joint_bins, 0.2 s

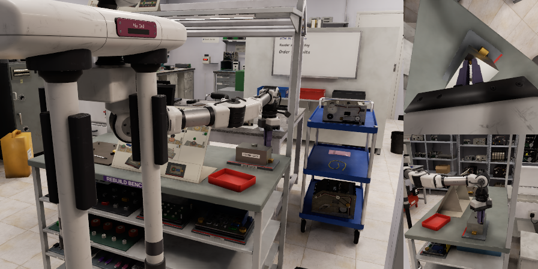R joints 44 89 -80 42 82 -96 43, 876 -280 95, -1 0 -100, -71 -70 1, 7. Torso joints 669. Base. Camera -589 -604 514, 89 39 -25, 41 -91 1

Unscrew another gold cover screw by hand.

130 128 125 132 130 130 41 0 129 128 128 128
